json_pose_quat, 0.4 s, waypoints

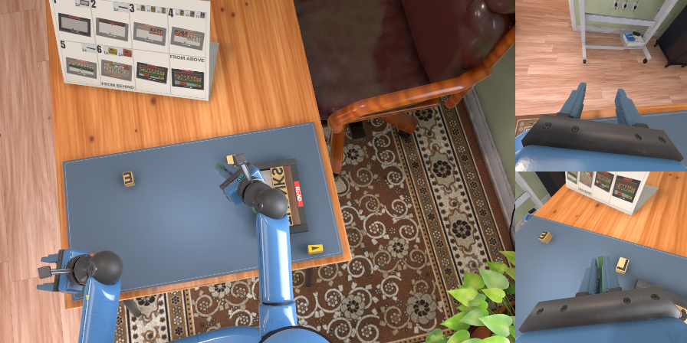R 585 -197 840, 69 37 -62, 47 -88 -1, 11. L 426 269 851, 22 75 -62, 96 -28 0, 54. Base. Camera 115 -167 2211, 31 -8 -95, -24 -97 0
{"right": {"position": [0.585, -0.197, 0.840], "rotation": [0.109, -0.873, -0.217, -0.423], "gripper": 0.011}, "left": {"position": [0.426, 0.269, 0.851], "rotation": [0.261, -0.718, -0.541, -0.351], "gripper": 0.054}, "base": [0.000, 0.000, 0.000]}

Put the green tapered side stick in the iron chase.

{"right": {"position": [0.562, -0.285, 0.831], "rotation": [0.007, -0.899, -0.016, -0.438], "gripper": 0.009}}
